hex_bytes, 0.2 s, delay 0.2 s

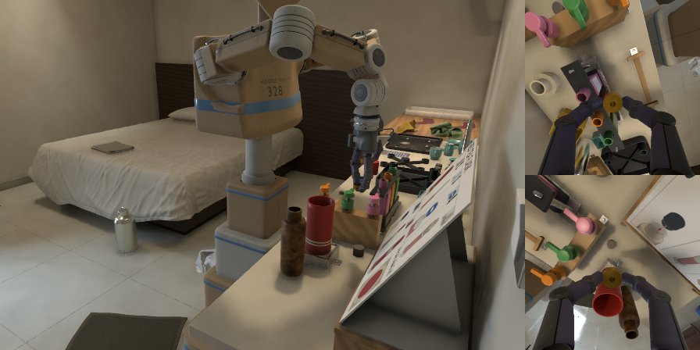R 257 329 869, 0 100 0, 11 0 -99, 23, tips 0 -20 145, 0 19 146. L 338 330 1111, 0 100 0, -63 0 78, 23, tips 0 21 146, 0 -19 146. Base. Camera 544, 0 33 94, 100 -1 0

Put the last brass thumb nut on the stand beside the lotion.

8117F07FD800800800EF38008008008008008007EA801802800800800EFC8008008008008008008459EB7A5
